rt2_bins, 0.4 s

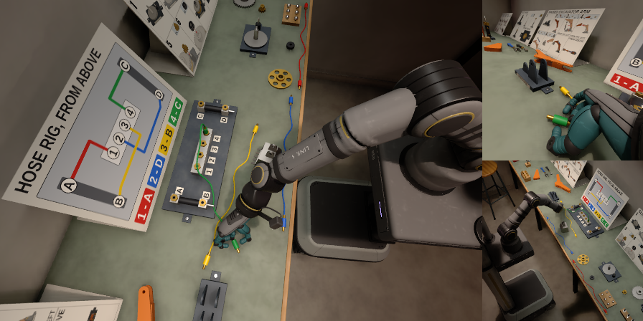R 549 233 819, -18 52 -84, 95 32 0, 16, tips 14 19 91, 14 60 91, 5 36 62. Base. Camera 538 267 1476, 2 -38 -92, -100 -9 1

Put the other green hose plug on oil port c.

0 128 128 128 128 128 128 230 128 132 128 128 122 128 128 128 128 128 128 128
